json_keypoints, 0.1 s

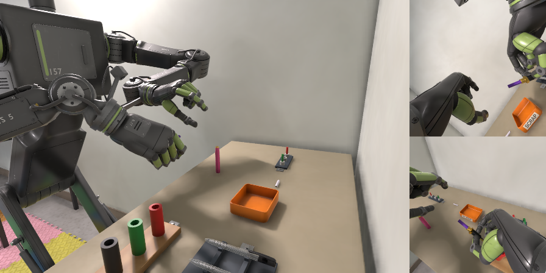R 479 -55 904, -8 55 -83, 99 14 -1, 0, tips 20 35 106, 20 55 108, 6 45 63, -10 43 56, -22 42 51. L 488 61 981, 76 17 -62, -64 31 -70, 34, tips 15 -13 125, 15 -81 125, 6 -44 74, -10 -40 66, -21 -39 60. Base. Camera 786 -435 1087, -47 84 -27, 88 48 -4
{"right": {"points": [489.0, -121.5, 1002.9, 469.1, -56.4, 903.6, 488.9, -53.6, 903.4], "thumb": [19.9, 34.7, 106.4], "index": [19.7, 54.7, 108.1], "middle": [6.4, 44.6, 62.8], "ring": [-10.5, 43.0, 56.0], "little": [-22.0, 42.2, 50.8]}, "left": {"points": [396.4, 40.1, 1055.7, 470.7, 69.5, 962.2, 505.3, 52.6, 999.8], "thumb": [15.0, -13.4, 124.6], "index": [15.5, -80.7, 125.5], "middle": [6.1, -43.7, 74.3], "ring": [-9.6, -40.2, 66.0], "little": [-21.4, -39.2, 59.8]}, "base": [0.0, 0.0, 0.000]}

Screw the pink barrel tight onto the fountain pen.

{"right": {"points": [489.0, -121.3, 1002.9, 469.0, -56.2, 903.6, 488.8, -53.5, 903.4], "thumb": [20.0, 43.7, 101.4], "index": [20.7, 45.6, 102.9], "ring": [-10.7, 43.2, 55.9], "little": [-21.6, 42.3, 50.9]}, "left": {"points": [423.1, 64.0, 1051.6, 477.7, 92.3, 945.8, 516.0, 86.4, 975.1], "thumb": [15.0, -17.4, 124.6], "index": [15.5, -75.7, 125.5], "middle": [6.6, -43.6, 73.9], "ring": [-9.6, -40.2, 66.1], "little": [-21.4, -39.2, 58.8]}, "base": [0.0, 0.1, 0.000]}
